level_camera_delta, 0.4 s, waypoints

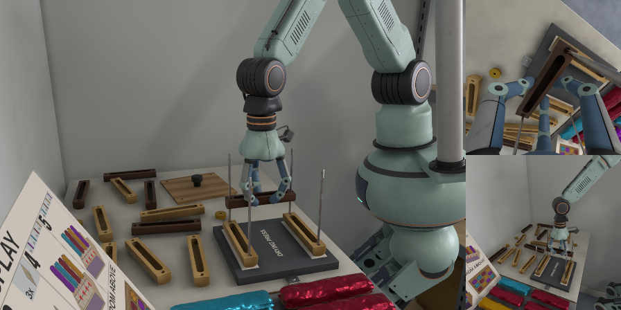R 61 350 801, 2 100 -1, 26 -2 -96, 33, tips 0 -25 147, 20 14 146, -20 14 146. Base. Camera 444, 0 31 95, 100 0 0

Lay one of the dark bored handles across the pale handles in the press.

R501532500500500500489t500507498i504495501m494495501
